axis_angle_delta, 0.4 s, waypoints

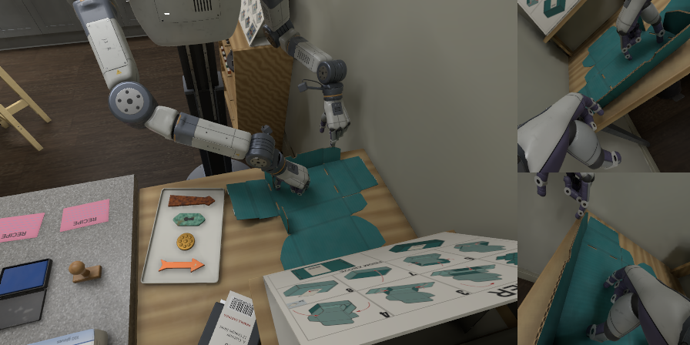R 465 216 17, 0 0 -100, 23 97 0, 48, tips 15 3 125, 15 90 126, 6 44 74, -10 40 67, -22 39 59. L 309 391 42, 0 0 -100, -100 -3 0, 47, tips 15 -4 125, 15 -90 126, 6 -44 74, -10 -40 66, -21 -39 59. Base. Camera 899 -7 747, -57 15 -81, 23 97 2

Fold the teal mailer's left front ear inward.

right position: -0.1 -0.3 -2.2; rotation: -0.96 0.26 0.05 3.4; gripper: 5.5; thumb: 0.0 -0.1 0.0; index: 0.2 1.1 -0.1; middle: 0.0 0.0 0.0; ring: 0.0 0.0 0.0; little: 0.1 0.0 0.0
left position: 5.4 -0.1 0.5; rotation: -0.14 0.06 0.99 1.9; gripper: 2.4; thumb: 0.0 -1.6 0.0; index: 0.0 1.8 0.0; middle: 0.0 0.0 0.0; ring: 0.0 0.0 0.0; little: 0.0 0.1 0.0
base: 0.0 0.0 0.0
